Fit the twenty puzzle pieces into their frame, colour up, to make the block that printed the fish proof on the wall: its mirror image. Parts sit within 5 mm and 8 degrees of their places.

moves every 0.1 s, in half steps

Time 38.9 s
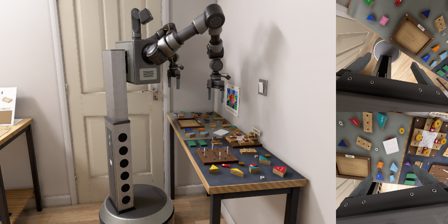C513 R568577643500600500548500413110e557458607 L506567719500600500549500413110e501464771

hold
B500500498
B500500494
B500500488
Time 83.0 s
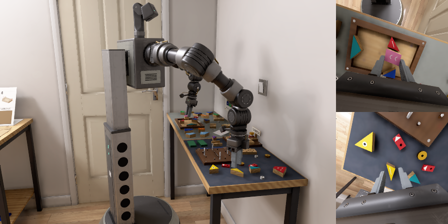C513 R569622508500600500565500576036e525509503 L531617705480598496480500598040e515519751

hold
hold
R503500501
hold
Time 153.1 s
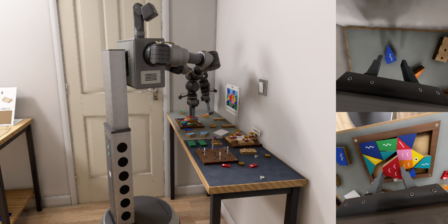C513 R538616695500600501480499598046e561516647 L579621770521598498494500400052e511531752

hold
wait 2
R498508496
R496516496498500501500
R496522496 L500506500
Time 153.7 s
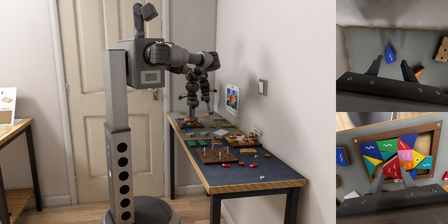C513 R538618694500600500480500598046e561518647 L579621770521598498494500400052e511531752

R497522499 L501512502
R500524500 L500518500e511514472
R498524501 L502518499e510512475
R494518501 L500518500e505514479
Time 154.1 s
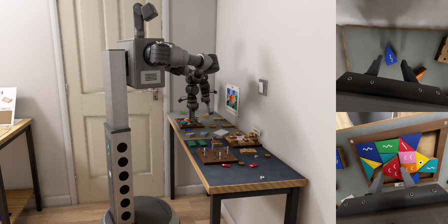C513 R537622694499600500480500598046e560521648 L580624770521598498494500400052e513533748

R490510503 L500516500e505512484
R490504503 Le501508493
L500504500e499500503
R497500499
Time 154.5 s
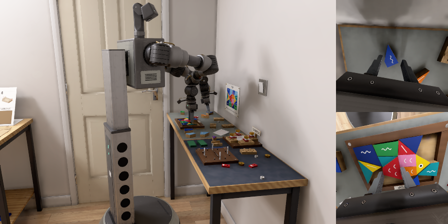C513 R536624695500600500480500598046e559522649 L580627770521598498494500400052e513535746

hold
hold
R500500500500500500514 L500500500500500500480
hold
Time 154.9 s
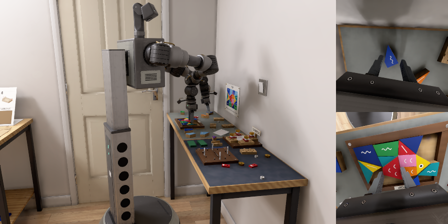C513 R536624695500600500480500598047e559523649 L580627770521598498494500400040e513534746

hold
hold
R499498498 L499498498
R500484496500496500500 L497484499
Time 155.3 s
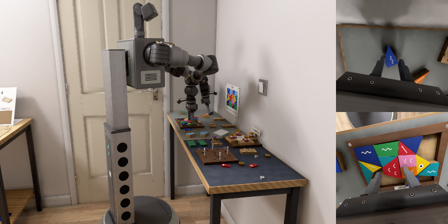C513 R536624694500600500480500598060e559522649 L580627770521598498494500400037e513534746

R503468492500490500477 L497466499500502500500
R510458475500480500500 L495458498500512500500
R516458452500470500500 L489464492500524500500
R527464429500464500500 L484468486500534500500
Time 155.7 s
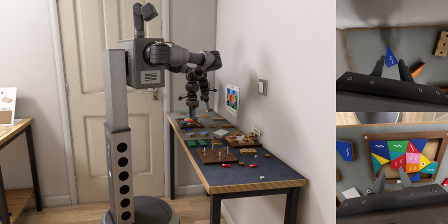C513 R538616688500600500465500594037e564516644 L578619769521598496483500401037e509528756

R532472415500460500500 L480470478500538500500
R535480409500460500500 L475476477500538500500
R535486409500458500500e539468430 L470482475501538502500
R532492411498458501500 L470484475500540500500
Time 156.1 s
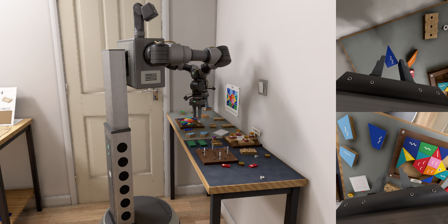C513 R545612670500600500439500579037e573509630 L573615764519598492457501410037e504524766

R534494410498458501500 L469488473498540501500
R533498408498460501500 L469492473498538501500
R535498409500460500500 L470494470500538500500
R535502409500460500500 L471496472500540500500
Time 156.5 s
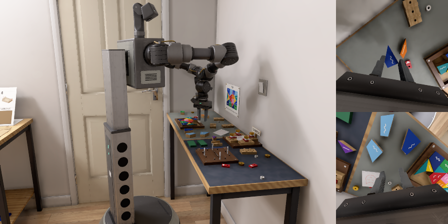C513 R551611654500600500421500562037e579506613 L568613760517598487437500423037e500521771

R535502409500458500500e519500399 L468498471500540500500
R534506410500458500500e516510392 L469500473500538500500
R533508408500458500500e509514391 L469500473500538500500e492484511
R531514409500460500500e501526384 L468500471499538503500
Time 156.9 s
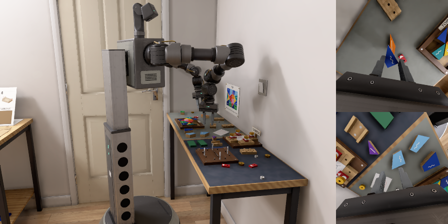C513 R558613633500600500405500533037e582507592 L560613753512598483416501446037e498519774

R533518413500460500500e493524392 L469496473501538502500
R529528423498462501500e492520415 L468500471500538500500
R524534439500466500500e488526430 L469500473500538500500
R515534463499476498500e489538450 L467500474498538501500
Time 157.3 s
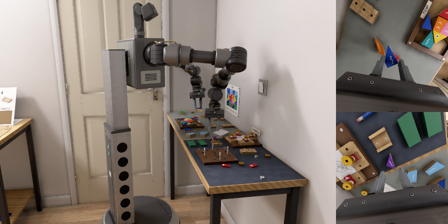C513 R564619618500600500400500508037e580512573 L554613748506598481404500471037e497516775

R508530480499482498500e491536473 L467502474498540501500
R503518492 L469500473500540500500
L469500473500538500500
L469498473500538500500
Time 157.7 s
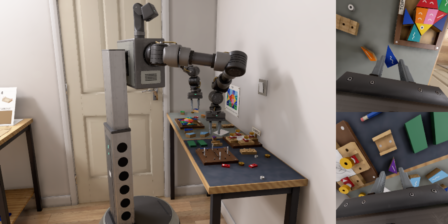C513 R564622617500600500400500503037e579517569 L548613742501598479400500498037e497514775

L468500471500538500500
L468500471501540502500
L468500471501538502500
L471500472500538500500
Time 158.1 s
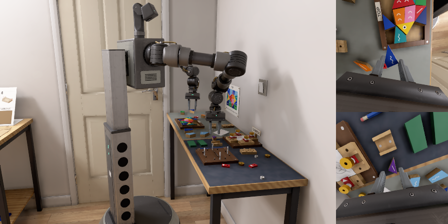C513 R564622617500600500400500503037e579517569 L541613736495598480403500525037e498513774

L468500471498538501500
L462500468498534501500
L453502459500528500500e503492496
L445506451500516500500
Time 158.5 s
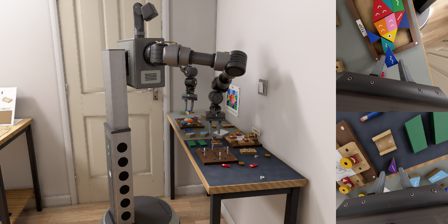C513 R564622617500600499400500503037e579517569 L533613729491598482411500546037e499512774

L443510448
L453516459
L469518473
L485512487
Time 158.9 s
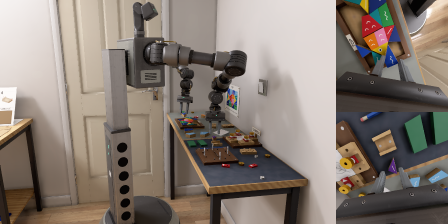C513 R564622617500600500400500503037e579516569 L524616722490598481412500547037e498515774

L496504496
R500500500
hold
hold
L499504498
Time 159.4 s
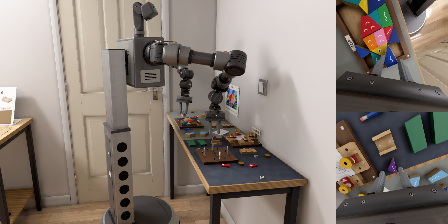C513 R564622617500600500400500503037e579516569 L524617721490598481412500547037e498515774

L499510498
L499516498
L499520498
L501516497
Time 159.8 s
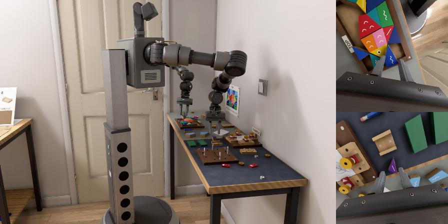C513 R564622617500600500400500503037e579516569 L524620721490598481412500547037e498518773

L504508496
R498506501 L504504496
R498512501501500502500 L503504496
R498518501 L499508498
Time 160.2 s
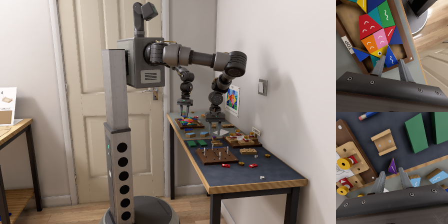C513 R564623617500600500400500503037e579517570 L525621720490598481412500547037e499519772

R500520500 L500512500
R500518500 L499512503
R500514500
L499502503
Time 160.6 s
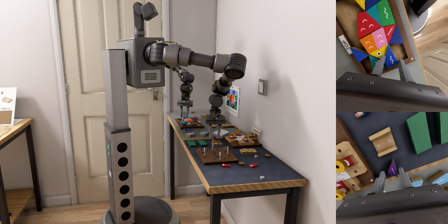C513 R564627617499600500400499503037e578520570 L525623720490598481412500547037e499520772

hold
R500500500
R500500500502500499480 L500500500500498500514
hold
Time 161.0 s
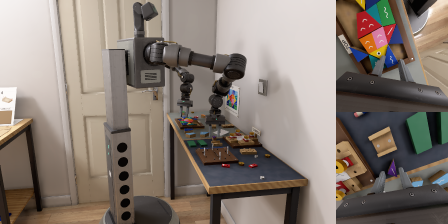C513 R564627617500600501400500503032e578520570 L524623720490598481411500546037e499520772

hold
hold
R500498500
R498482501 L500490500502496499500
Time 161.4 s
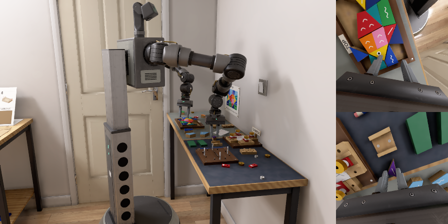C513 R564627617500600501400500503022e578520569 L525623720490598481411500546051e499520772

R500466504500502500500 L498482501504490498500
R497458513500514500500 L498474505505482497500
R495460521498524501500 L499474512507474496519
R490464534498534501500 L499476521510466497500e493478512
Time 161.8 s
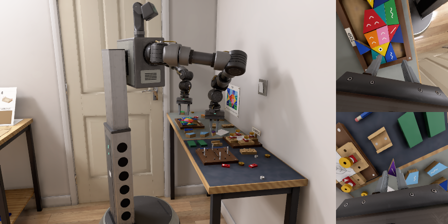C513 R564619620500600500401500514022e579516570 L524618722495599485405500532062e497518774

R490470543500538500500 L498480528512464496500
R488478548500538500500 L498482532513462498500
R488482553500538500500 L499484534513462498500
R487488555500540500500 L497488535511462499500
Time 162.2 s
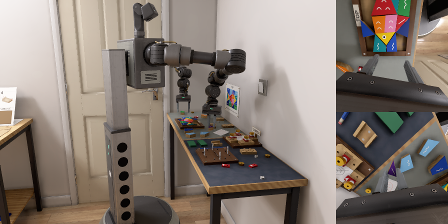C513 R561614630500600500408499540022e581514579 L524615728500600493400500506070e495514777

R485490556500540500500e503496565 L498490537511462499500
R485494556500540500500 L496492538512462501500
R487496555500538500500 L498494537513462503500
R487500555500540500500 L498496537513462503500
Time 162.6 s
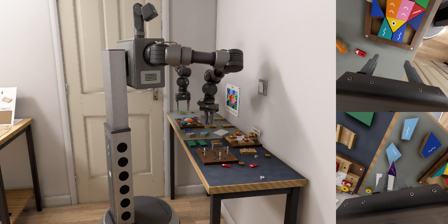C513 R559613641500600500423500564022e581514592 L524613736500600500402500479070e494513778

R486500554500540500500 L499496534513462503500
R484500554500540500500 L497496535513462503500
R485498556500538500500 L498496537512462505500e504490498
R485498556500538500500 L497498539510462506500e506492495
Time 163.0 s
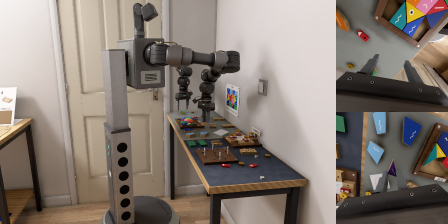C513 R556613651500600500441500581022e580516603 L523613742497600507410500456070e494512778

R487500555500538500500 L498498537510464506500
R487500555500540500500 L498498537510464506500
R487500555500540500500 L497500535510462506500
R487498555500538500500 L498500537511462508500
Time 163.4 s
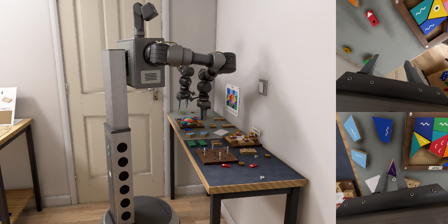C513 R553613664500600500469500595022e578518614 L523612751489599513427500432070e495512778

R485500556502538499500 L496500538509462509500e510492493
R484500554500540500500e483504551 L498500537507462510500e513482489
R486500554500540500500e480492554 L498500537507462510500e511488490
R488498557500540500500e477482558 L500498536507462510500
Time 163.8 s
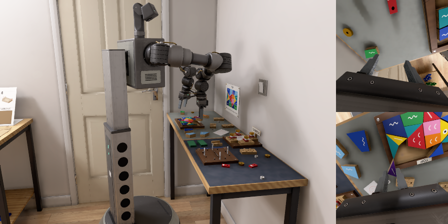C513 R551613674500600500493500600022e574518624 L523612758479597513445500416070e497509776

R486502554500538500500e476494552 L495504536505462511500e510502493
R487500555500538500500 L498502537505462511500e512496488
R487500555502538499500 L499502538505462511500e512500488
R486502554502538499500 L498504537504464509500
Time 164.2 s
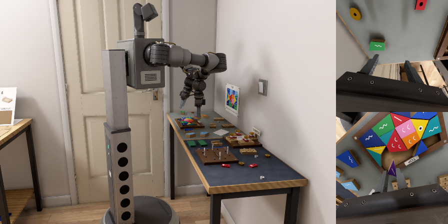C513 R548613687500600500524500597022e569519635 L522613766468594509473500404070e499510774

R485502556500538500500 L495508540503466510500
R484504554500540500500 L494518556501478506500
R486504554500538500500 L495526567
R488508548500534500500 L498532555
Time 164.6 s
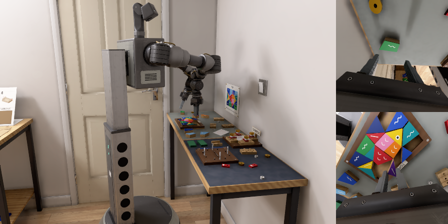C513 R546614696500600500547500588022e563522644 L521616776463593505486500401070e499514773

R490510543500530500500 L499532530
R494512528502524499500 L499522512
R496510515502516499500
R496508506500508500500
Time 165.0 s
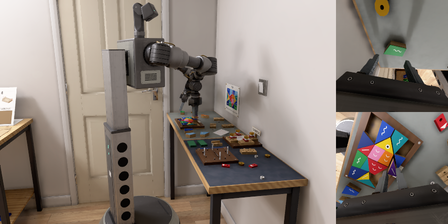C513 R544616703500600501562500579022e559524649 L521621780463593505485500401070e499518772

hold
hold
hold
R504504498
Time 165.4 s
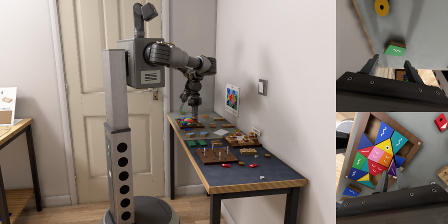C513 R544617704500600500562500578022e558525650 L521621780463593505485500401070e499518772

R504508500500502500500
R504516498
R500520500
R496516502
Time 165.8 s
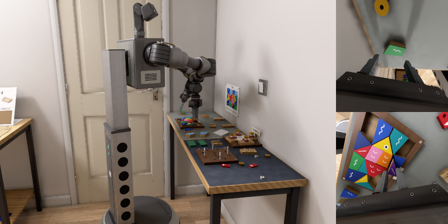C513 R544620703500600500563500578022e557527650 L521621780463593505485500401070e499518772

R494510505
R494504505 L499504498501500502500
R496504504 L501512497
R499508503 L501518497
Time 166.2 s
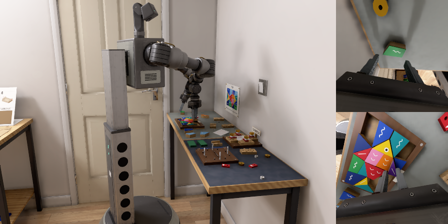C513 R543621704500600500563500578022e556528651 L521622780463593506485500401070e500519771

R500514500 L500520500
R502512499 L498522501
R500508500 L499522498
R500504500 L500514500
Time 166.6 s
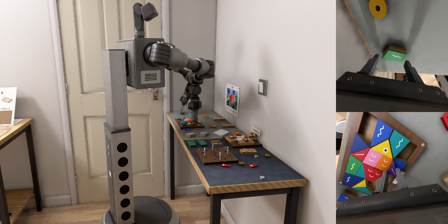C513 R543624705500600500563500578022e555529651 L521627780463593506485500401070e501523769

L502506499
R502502499
hold
hold
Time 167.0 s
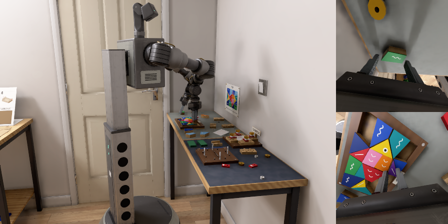C513 R544624704500600500563500578022e555529651 L521627780463593506485500401070e501523769

R499500498499500498514 L498500501500500500480
hold
hold
R500500500
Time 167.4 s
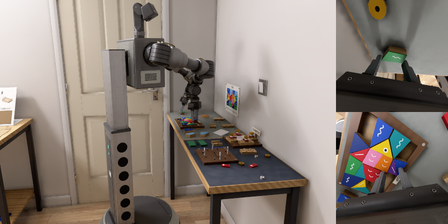C513 R544624704500600500563500578036e555529651 L521627780463593506485500401056e501523769

hold
hold
R500498500 L501496497
R499486498500494500500 L501482497
R500474496500488500524 L501466497500502500500
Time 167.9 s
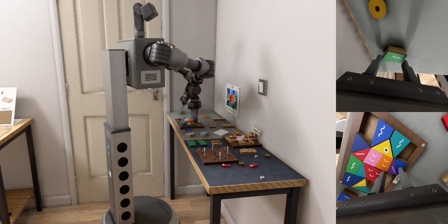C513 R543622704500600500561500579036e555529651 L521625780463593506485500401056e501523770

R503464483500480500500 L500462496500512500500
R503462470500474500500 L498468492500524500500e500462509
R505466455501466502500 L499474485500534500500
R508472445501462502500 L500474482500540500500
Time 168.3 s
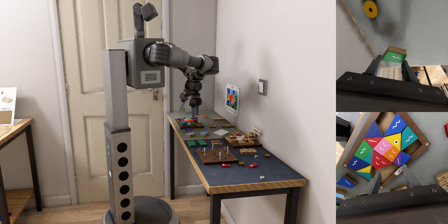C513 R544615698500600500544500590060e561523646 L521619778465593512468500405056e500515772

R509480437500460500500e540470454 L502476477500540500500
R508484434500460500500 L500478473501540502500
R506490435500460500500 L498484470499540503500
R508492434498460501500 L498486470498540501500
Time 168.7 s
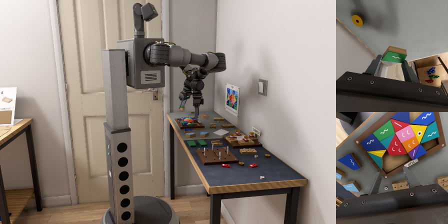C513 R546612684500600501517499599060e569518636 L521615772469592522442500419056e501510771

R509496433498460501500 L499490467500540500500
R509496433500462500500 L501492466500540500500
R508498434500462500500 L501496466500540500500e513484485
R508500434498462501500 L499496467500540500500e515484486
